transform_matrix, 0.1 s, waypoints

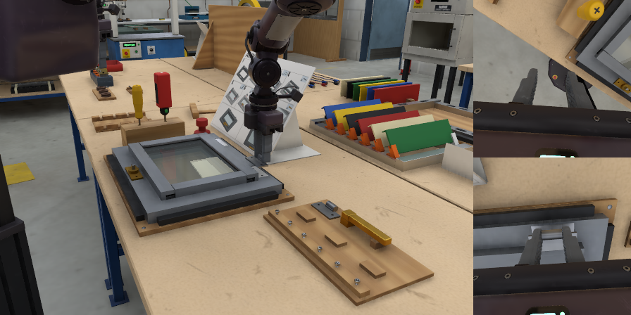R 448 -278 79, 0 0 -100, -49 -87 0, 27. L 384 246 268, 0 0 -100, -1 -100 0, 40. Base. Camera -361 -764 452, 76 53 -37, 57 -82 0
right matrix: 0.871 -0.491 -0.001 0.448 -0.491 -0.871 -0.001 -0.278 0.000 0.002 -1.000 0.079; gripper: 0.027
left matrix: 1.000 -0.010 -0.002 0.384 -0.010 -1.000 0.005 0.246 -0.002 -0.005 -1.000 0.268; gripper: 0.040
base: 0.000 0.000 0.000

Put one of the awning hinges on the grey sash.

right matrix: 0.871 -0.491 -0.005 0.449 -0.491 -0.871 -0.006 -0.279 -0.002 0.008 -1.000 0.079; gripper: 0.015
left matrix: 1.000 -0.010 -0.002 0.385 -0.010 -1.000 0.004 0.246 -0.002 -0.004 -1.000 0.268
